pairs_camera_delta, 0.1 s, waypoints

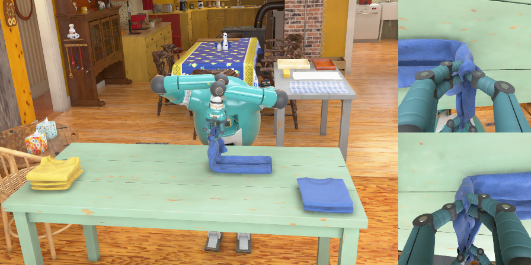R 83 -26 2054, -9 93 36, 98 14 -12, 1, tips 0 -9 143, 12 9 145, -12 9 144. L 66 24 1935, -8 92 37, -98 -13 12, 0, tips 0 7 143, 12 -8 145, -12 -6 144. Base. Camera 1661, -4 -93 -35

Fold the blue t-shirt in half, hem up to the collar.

R: position x=+7 y=-5 z=-3 rotation rx=+0.2 ry=-0.1 rz=+0.1 grip=-1 thumb thumb_x=+0 thumb_y=+17 thumb_z=-9 index index_x=+0 index_y=-14 index_z=-6 middle middle_x=+0 middle_y=-12 middle_z=-5 | L: position x=+6 y=-5 z=-3 rotation rx=+0.2 ry=+0.0 rz=+0.1 thumb thumb_x=+0 thumb_y=-15 thumb_z=-8 index index_x=+0 index_y=+13 index_z=-6 middle middle_x=+0 middle_y=+12 middle_z=-6 | base forward=+0 left=+0 turn_left=+0.0
